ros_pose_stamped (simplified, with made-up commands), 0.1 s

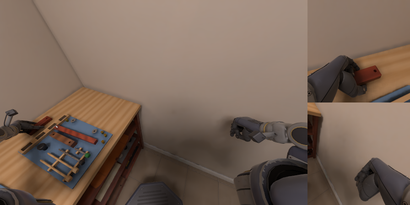R 303 -390 133, -1 0 -100, 100 1 -1, 0, tips 21 44 80, 17 48 124, 6 44 75, -10 40 66, -22 38 59. L 519 683 15, 48 -25 -84, -46 -89 0, 32, tips 15 -14 124, 15 -79 126, 6 -43 74, -10 -41 66, -22 -39 59. Base. Camera 112 -6 573, 70 -6 -71, -9 -100 0
right_pose: {position: {x: 0.3032, y: -0.3896, z: 0.1328}, orientation: {x: -0.705, y: -0.709, z: 0.003, w: 0.001}}
right_gripper: {position: 0.0000}
right_thumb: {thumb_x: 0.0210, thumb_y: 0.0443, thumb_z: 0.0804}
right_index: {index_x: 0.0172, index_y: 0.0478, index_z: 0.1245}
right_middle: {middle_x: 0.0060, middle_y: 0.0436, middle_z: 0.0746}
right_ring: {ring_x: -0.0101, ring_y: 0.0405, ring_z: 0.0663}
right_little: {little_x: -0.0220, little_y: 0.0385, little_z: 0.0595}
left_pose: {position: {x: 0.5190, y: 0.6830, z: 0.0154}, orientation: {x: 0.933, y: -0.226, z: 0.273, w: 0.065}}
left_gripper: {position: 0.0324}
left_thumb: {thumb_x: 0.0151, thumb_y: -0.0140, thumb_z: 0.1244}
left_index: {index_x: 0.0152, index_y: -0.0794, index_z: 0.1255}
left_middle: {middle_x: 0.0061, middle_y: -0.0433, middle_z: 0.0742}
left_ring: {ring_x: -0.0101, ring_y: -0.0406, ring_z: 0.0663}
left_little: {little_x: -0.0217, little_y: -0.0386, little_z: 0.0594}
base: {forward: 0.0000, left: 0.0000, turn_left: 0.000}

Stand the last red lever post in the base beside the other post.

right_pose: {position: {x: 0.3036, y: -0.3893, z: 0.1327}, orientation: {x: -0.705, y: -0.709, z: 0.003, w: 0.002}}
right_thumb: {thumb_x: 0.0210, thumb_y: 0.0438, thumb_z: 0.0805}
right_index: {index_x: 0.0169, index_y: 0.0475, index_z: 0.1248}
right_middle: {middle_x: 0.0058, middle_y: 0.0439, middle_z: 0.0738}
right_ring: {ring_x: -0.0102, ring_y: 0.0399, ring_z: 0.0668}
right_little: {little_x: -0.0220, little_y: 0.0385, little_z: 0.0594}
left_pose: {position: {x: 0.5189, y: 0.6826, z: 0.0143}, orientation: {x: 0.933, y: -0.226, z: 0.273, w: 0.067}}
left_gripper: {position: 0.0256}
left_thumb: {thumb_x: 0.0151, thumb_y: -0.0190, thumb_z: 0.1244}
left_index: {index_x: 0.0152, index_y: -0.0744, index_z: 0.1255}
left_middle: {middle_x: 0.0061, middle_y: -0.0440, middle_z: 0.0748}
left_ring: {ring_x: -0.0102, ring_y: -0.0407, ring_z: 0.0662}
left_little: {little_x: -0.0214, little_y: -0.0386, little_z: 0.0593}
base: {forward: 0.0002, left: -0.0001, turn_left: 0.000}
